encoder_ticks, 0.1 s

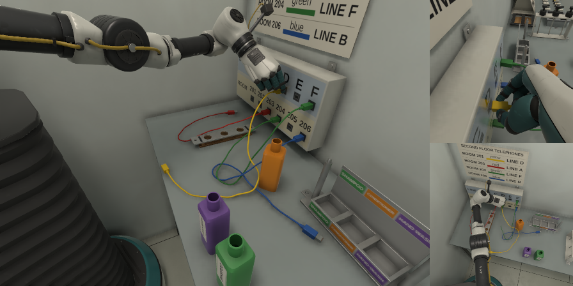R joints 67 -2 20 -49 -83 139, 688 -349 195, 51 -26 -82, -50 -87 -3, 0, tips 7 37 122, 15 60 126, 7 45 63, -10 43 56, -22 42 51. Torso joints 402. Base. Camera 133 -636 442, 56 57 -60, 70 -71 -2
2811,2024,2279,1494,1102,3630,0,7,37,122,15,60,126,7,45,63,-10,43,56,-22,42,51,402,0,0,2048

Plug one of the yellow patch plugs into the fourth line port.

2846,2028,2205,1490,1138,3658,0,18,62,111,22,30,111,7,44,64,-11,42,56,-22,42,51,402,0,0,2048
